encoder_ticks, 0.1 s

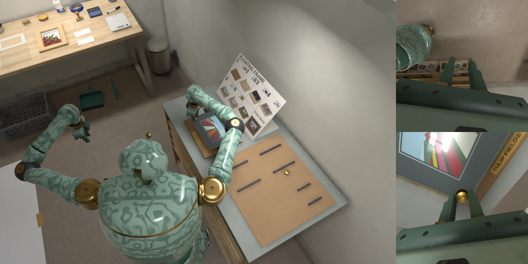R joints 107 28 -95 73 129 -108 -164, 607 -176 66, -1 0 -100, -90 43 1, 24. L joints 100 75 -73 110 141 -129 3, 452 394 125, 1 -1 -100, 98 18 1, 28. Torso joints 241. Base. Camera -233 -202 1201, 55 1 -84, -2 -100 -2
3261,2362,972,2882,3519,817,179,24,3184,2897,1214,3299,3654,576,2079,28,241,0,0,2048

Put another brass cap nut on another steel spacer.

3258,2364,971,2883,3517,817,178,0,3184,2896,1214,3300,3654,575,2080,28,241,0,0,2048
